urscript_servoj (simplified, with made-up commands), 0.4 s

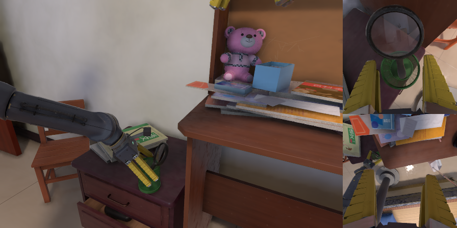R joints 90 33 -95 88 122 -102 86, 650 -187 579, 0 0 -100, 3 -100 0, 110. L joints 13 3 -28 55 26 -32 -5, 571 56 70, 53 -31 -79, -50 -87 0, 104. Camera 218 -428 538, 63 68 -39, 74 -68 1
right: servoj([1.5625, 0.5732, -1.6560, 1.5423, 2.1220, -1.7860, 1.4954])
right: rq_move(0)
left: servoj([0.2265, 0.0458, -0.4946, 0.9617, 0.4534, -0.5667, -0.0789])
left: rq_move(14)

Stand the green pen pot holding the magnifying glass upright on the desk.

left: servoj([0.2268, 0.0453, -0.4939, 0.9613, 0.4506, -0.5678, -0.0776])
left: rq_move(86)
